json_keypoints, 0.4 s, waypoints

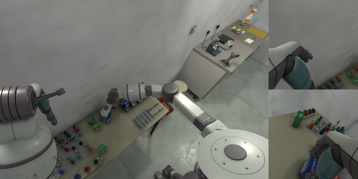R 764 144 71, 0 3 -100, -22 97 3, 49, tips 21 23 153, 34 92 154, 9 92 154. L 681 423 686, 0 0 -100, -100 0 0, 119, tips 21 14 152, 30 -130 154, 6 -130 154. Base. Camera 280 344 1197, 41 -42 -81, -63 -77 8
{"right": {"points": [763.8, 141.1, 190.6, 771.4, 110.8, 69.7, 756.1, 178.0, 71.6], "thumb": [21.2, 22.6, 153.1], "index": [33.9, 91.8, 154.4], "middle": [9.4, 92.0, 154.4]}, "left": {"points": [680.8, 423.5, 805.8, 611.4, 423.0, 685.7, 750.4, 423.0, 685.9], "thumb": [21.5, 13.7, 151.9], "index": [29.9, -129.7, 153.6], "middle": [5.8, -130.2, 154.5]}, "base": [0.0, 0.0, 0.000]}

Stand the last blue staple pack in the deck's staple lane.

{"right": {"points": [764.0, 141.0, 204.0, 769.7, 118.9, 83.3, 758.1, 169.7, 84.7], "thumb": [22.5, 34.0, 152.0], "index": [33.4, 85.8, 154.3], "middle": [9.0, 87.5, 153.2]}, "left": {"points": [680.9, 423.4, 805.7, 611.5, 423.0, 685.6, 750.5, 423.0, 685.8]}, "base": [0.2, 0.0, 0.000]}
